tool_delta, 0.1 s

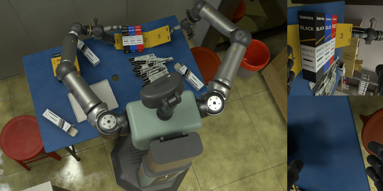R 311 1683 998, -26 97 -3, 96 26 10, 102, tips 0 -61 145, 23 58 147, 0 59 147, -23 58 147. L -77 1633 958, 93 35 11, 35 -94 4, 126, tips 0 76 145, 23 -74 147, 0 -74 146, -23 -74 146. Base. Camera 1734, 5 94 33, 100 -5 0

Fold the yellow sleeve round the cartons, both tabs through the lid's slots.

R501488496508500499501t500500500i500500500m500500500r500500500 L500511501493500500500t500500500i500501500m500499500r500500500 B500500500
